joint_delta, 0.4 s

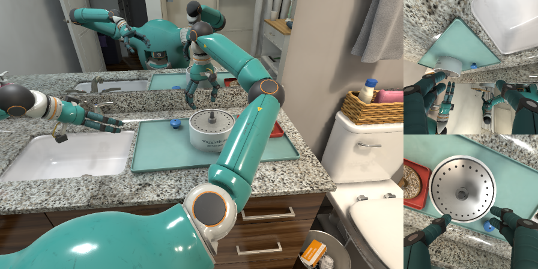R joints 146 81 -91 73 -71 109 102, 557 -365 164, -1 0 -100, -22 98 0, 70, tips 0 -44 146, 12 43 147, -12 42 147. L joints 149 72 -85 120 -80 43 125, 485 -34 189, 38 -69 -62, 83 54 -9, 92, tips 0 55 146, 12 -54 147, -12 -54 147. Torso joints 315. Base. Camera -184 -130 581, 77 -24 -59, -30 -95 -1

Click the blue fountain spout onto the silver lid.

R455348502356490458494504t500498500i500502500m500502500 L500500500500500500500499t500500500i500500500m500500500
